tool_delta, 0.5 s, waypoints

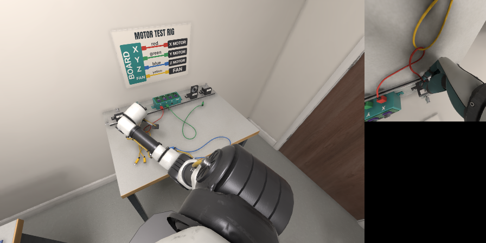R -214 593 607, 6 38 92, -55 79 -29, 0, tips 16 36 124, 17 53 126, 7 43 68, -10 40 61, -21 40 55. Base. Head -58 45. Camera 632, 2 72 70, 100 -3 0

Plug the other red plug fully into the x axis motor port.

R495500507500500500500t502523491i503477490m500501495r500501496l500501497 B500499500 E500500
